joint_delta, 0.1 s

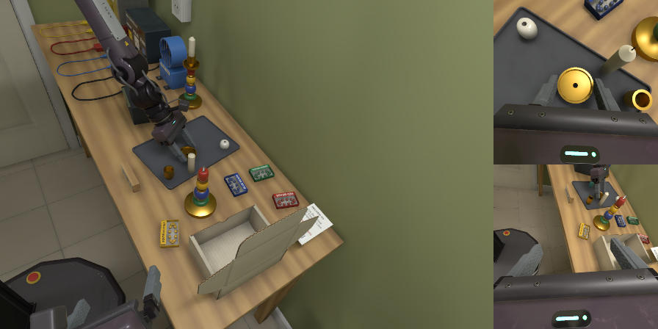R joints -14 46 3 105 -76 10 162, 354 -191 211, 10 82 -57, 91 16 38, 110. L joints 61 51 -124 79 5 -7 -95, 508 270 29, 51 -29 -81, -49 -87 0, 57. Torso joints 931. Base. Camera 434 -366 713, 27 61 -74, 96 -22 17

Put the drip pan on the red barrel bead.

R499500501501500500500500 L543545503572466481490494 B500500500
